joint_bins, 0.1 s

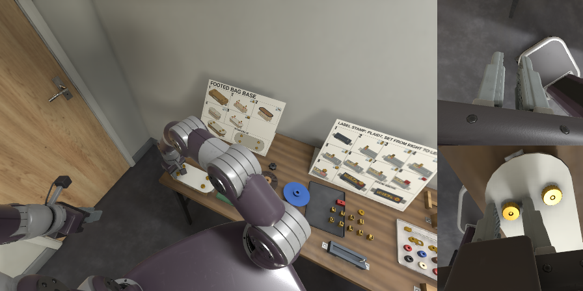R joints -20 62 25 59 0 34 -7, 511 -25 58, -1 0 -100, 45 -89 0, 29. L joints 30 -1 23 133 56 27 57, 331 246 294, 30 -27 -92, -67 -74 -1, 18. Torso joints 856. Base. Head -23 53. Camera 11 -28 884, 56 -24 -80, -39 -92 0

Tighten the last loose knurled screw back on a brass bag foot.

128 128 128 128 128 128 86 79 128 128 128 128 128 128 128 49 128 128 128 128 128 128
